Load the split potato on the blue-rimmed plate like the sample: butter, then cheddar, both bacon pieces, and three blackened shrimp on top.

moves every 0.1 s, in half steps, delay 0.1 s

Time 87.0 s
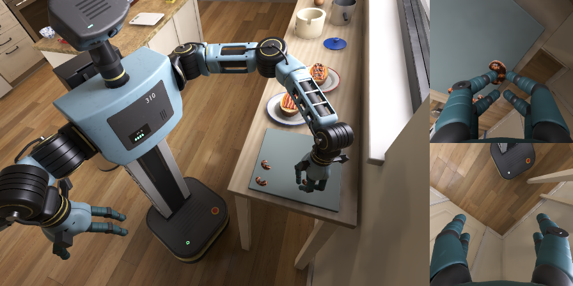C551 R412628293500600500594500535112t519434631i519566631m481566631r481434631e343605283 L549674343486599498519500402011t519514631i519487631m481490630r481511630e527604414

hold
L499490509500502500500
L500478515
L502468530500504500500
L503464544500506500500
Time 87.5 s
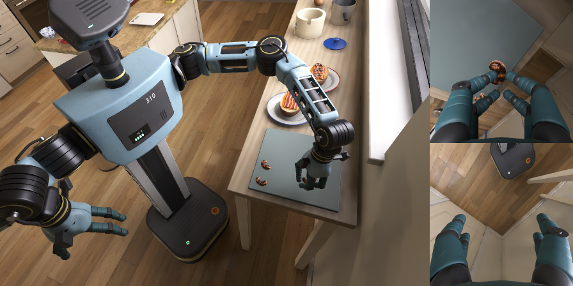C551 R412628293500600500594500535112t519434631i519566631m481566631r481434631e343605283 L549670345486599498518500402011t519514631i519487631m481491630r481511630e528603416

L505472563500508500500
L505484580500510500500
L507494599500512500500
L509498615501516502500
L510500632501518502500
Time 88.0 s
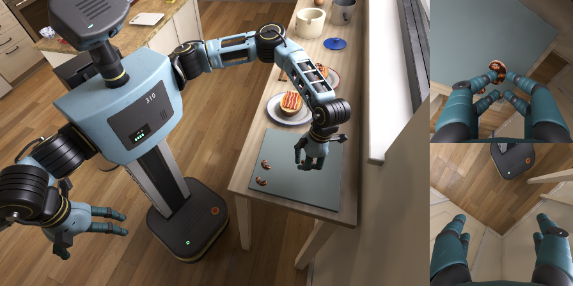C551 R412628293500600500594500535112t519434631i519566631m481566631r481434631e343605283 L550667360487599498511500401011t519514631i519487631m481491630r481511630e529601428

L510500648501520502500
L511500660501522502500
L511500667501522502500
L512500668503524501500
L512500668502524499500
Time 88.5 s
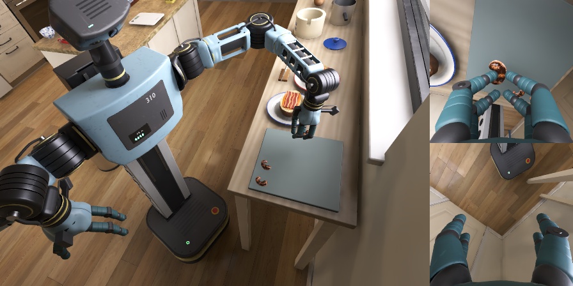C551 R412628293500600500594500535112t519434631i519566631m481566631r481434631e343605283 L553667396486599500494499400011t519514631i519487631m481491630r481511630e521605461

L512500668502524499500
L511498667503522501500
L511498660503522501500
L512500653503520501500e436532559
L510500639503518501500e445532545
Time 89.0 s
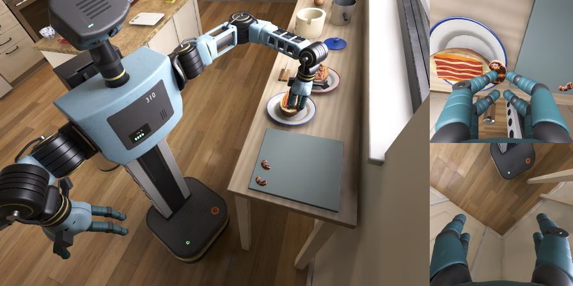C551 R412628293500600500594500535112t519434631i519566631m481566631r481434631e343605283 L556667430486599502478499403011t519514631i519487631m481491630r481511630e506611480

L508500622503516501500
L506500604503514501500
L504500587502512499500
L503500568502510499500
L502502551502508499500
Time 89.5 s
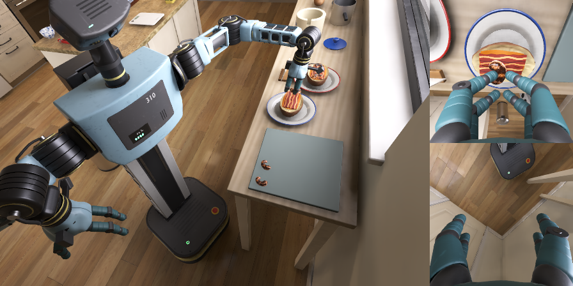C551 R412628293500600500594500535112t519434631i519566631m481566631r481434631e344605283 L557667452487599504468499405011t519514631i519487631m481491630r481511630e497616486

L501508534
L500512520
L499510509
hold
hold
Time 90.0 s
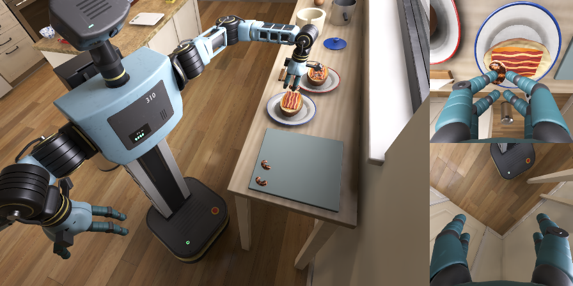C551 R412628293500600500594500535112t519434631i519566631m481566631r481434631e344605283 L558669457487599505466500406011t519514631i519487631m481491630r481511630e496616487

hold
hold
hold
L497498499
L497498497
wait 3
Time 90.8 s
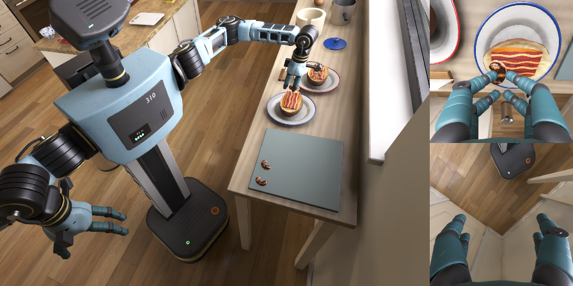C551 R412628293500600500594500535112t519434631i519566631m481566631r481434631e344605283 L557669456487599505466500406011t519514631i519487631m481491630r481511630e496616487

L496510502
L496520502
L496530502
L498534501
L498528501
L498520501
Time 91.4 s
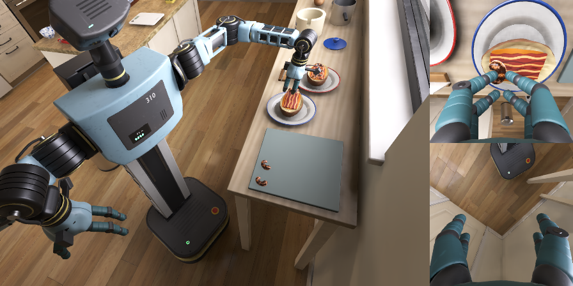C551 R412628293500600500594500535112t519434631i519566631m481566631r481434631e344605283 L557674457487599505466500406011t519514631i519487631m481491630r481511630e496616487

Lt500499500i500501500m500498501r500502501
Lt500503500i500497500m500493501r500506501
Lt500505500i500494500m500490501r500508501
Lt500506500i500494500m500492501r500507501
Lt500503501
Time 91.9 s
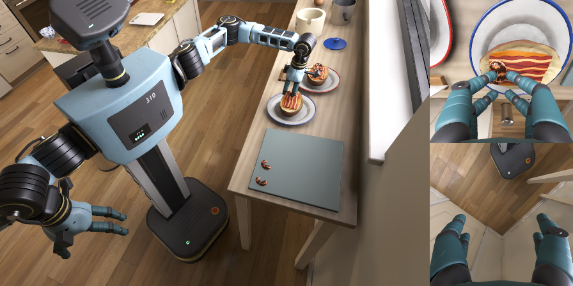C551 R412628293500600500594500535112t519434631i519566631m481566631r481434631e344605283 L557676457487599505466500406016t519516631i519484631m481485630r481515631e496616486

Li500498500
hold
hold
L498488501
L497478499t500505499i500495500m500494500r500506500
L494460492500502500500t500506499i500494500m500493500e496504502
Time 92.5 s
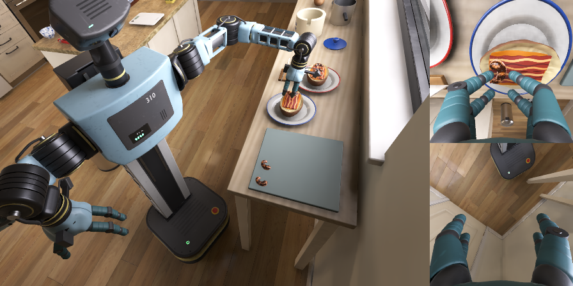C551 R412628293500600500594500535112t519434631i519566631m481566631r481434631e344605283 L557675457487599505466500406025t519520631i519479631m481480631r481520631e496616487

L488450481500506500500t500505500e500504500
L480456467500510500500r500503500e500502500
L474470454500514500500m500499500e502498499
L466486439500518500500e508500494
L459494424500522500500
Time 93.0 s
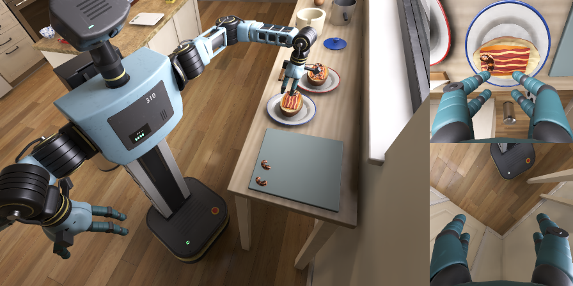C551 R412628293500600500594500535112t519434631i519566631m481566631r481434631e344605282 L554667449488599506459500409035t519525631i519474631m481474631r481526631e496616486

L450498406500526500500
L442498392500530500500
L433498376499534503500
L428500365499538503500
L423500357498540501500
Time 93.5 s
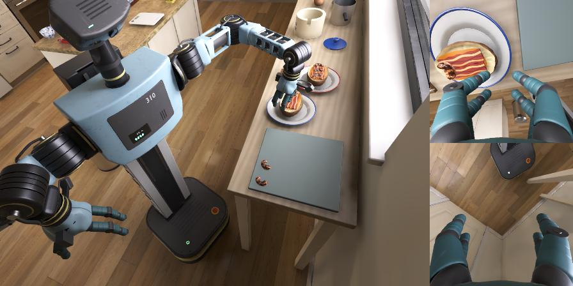C551 R412628293500600500594500535112t519434631i519566631m481566631r481434631e344605282 L543667428489599509441501419035t519525631i519474631m481474631r481526631e500614484

L422500355498542501500
L423498357496540502500
L426500364496538502500e572460403
L432500379496534502500
L442502392498530501500
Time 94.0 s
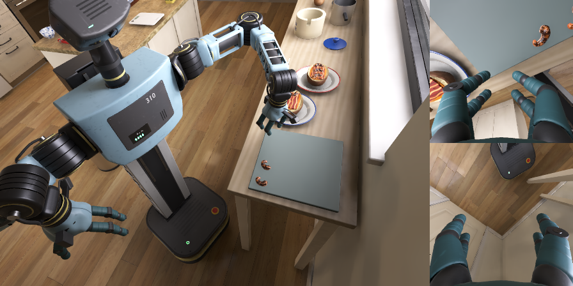C551 R412628293500600500594500535112t519434631i519566631m481566631r481434631e344605283 L528667398492599512420501440035t519525631i519474631m481474631r481526631e516607468

L450512411498526501500
L457526423499522503500
L466540440498516501500
L474550454498512501500
L484546472496508502500
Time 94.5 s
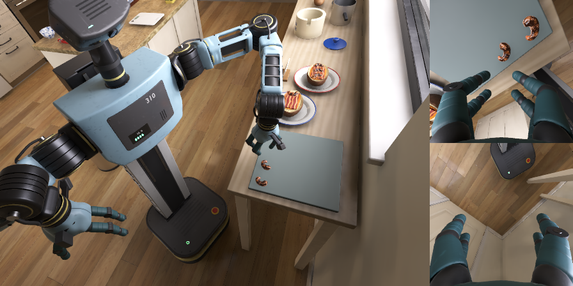C551 R412628293500600500594500535112t519434631i519566631m481566631r481434631e343605283 L518673379494599514410501455035t519525631i519474631m481474631r481526631e526603446

L491534484e505500476
L495518493498502501500e503498486
hold
hold
hold
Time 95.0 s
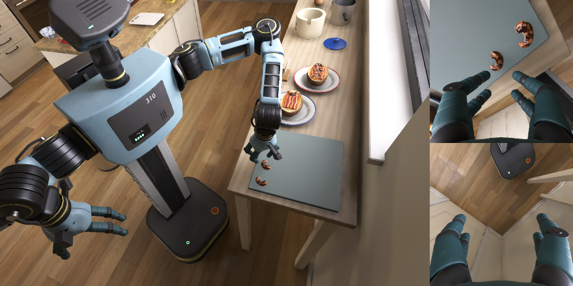C551 R412628293500600500594500535112t519434631i519566631m481566631r481434631e343605283 L517678377494599513410500457035t519525631i519474631m481474631r481526631e527603443

hold
hold
L500500504
L502500504
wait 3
L501506502500502500500
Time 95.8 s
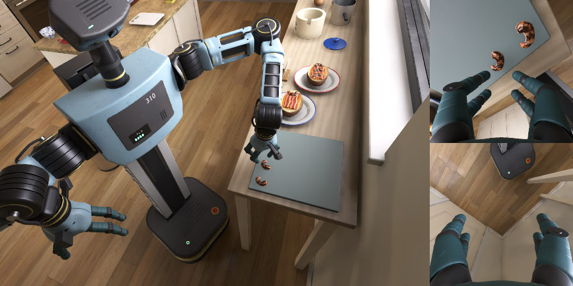C551 R412628293500600500594500535112t519434631i519566631m481566631r481434631e343605283 L518678377494599513410500457035t519525631i519474631m481474631r481526631e527603443

L501516502500504500500
L504530500500508500500
L506542500499510498500
L506544500499510498500
L503540501500508500500
